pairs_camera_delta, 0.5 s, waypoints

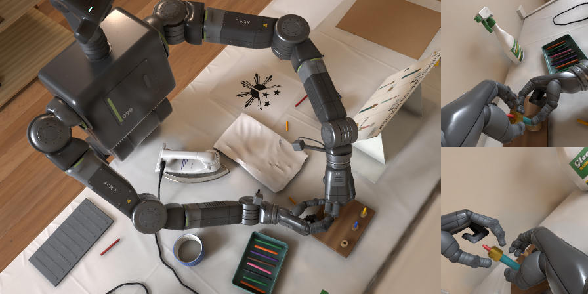R 302 177 1231, 90 -43 10, 42 76 -49, 28, tips 15 25 124, 23 69 126, 7 69 126, -10 40 66, -22 39 60. L 304 150 1193, 14 49 86, 5 -87 48, 32, tips 14 -23 124, 23 -68 125, 7 -71 125, -10 -41 60, -22 -39 55. Base. Camera 1270, -14 -49 -86

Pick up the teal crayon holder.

R: position x=+9 y=-4 z=+1 grip=+1 thumb thumb_x=+0 thumb_y=+0 thumb_z=+0 index index_x=+0 index_y=+0 index_z=+0 middle middle_x=+0 middle_y=+0 middle_z=+0 ring ring_x=+0 ring_y=+0 ring_z=+0 little little_x=+0 little_y=+0 little_z=+0 | L: position x=+6 y=-2 z=+0 rotation rx=-1.3 ry=-4.5 rz=-7.6 grip=+1 thumb thumb_x=+0 thumb_y=+1 thumb_z=+0 index index_x=+0 index_y=-2 index_z=+0 middle middle_x=-1 middle_y=+1 middle_z=+0 ring ring_x=+0 ring_y=+0 ring_z=+5 little little_x=+0 little_y=+0 little_z=+4 | base forward=+0 left=+0 turn_left=+0.0
